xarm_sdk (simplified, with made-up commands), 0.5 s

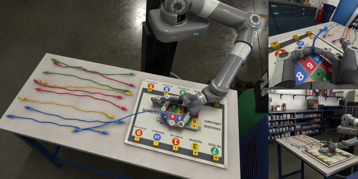R 524 -174 60, 17 -95 -28, -96 -22 15, 4, tips 0 -17 160, 30 95 176, 0 11 160, -30 96 175. Base. Camera 910 -408 919, -55 12 -83, 22 97 0
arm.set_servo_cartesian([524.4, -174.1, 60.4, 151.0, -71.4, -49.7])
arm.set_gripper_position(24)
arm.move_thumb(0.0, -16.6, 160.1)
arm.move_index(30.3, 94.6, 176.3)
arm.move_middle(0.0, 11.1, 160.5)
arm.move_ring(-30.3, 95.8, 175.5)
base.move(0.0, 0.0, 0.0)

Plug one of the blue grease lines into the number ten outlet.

arm.set_servo_cartesian([523.0, -172.7, 59.8, 150.8, -70.8, -49.5])
arm.set_gripper_position(71)
arm.move_thumb(0.0, -21.9, 160.2)
arm.move_index(30.3, 94.7, 176.2)
arm.move_middle(0.0, 15.6, 160.9)
arm.move_ring(-30.3, 96.2, 175.2)
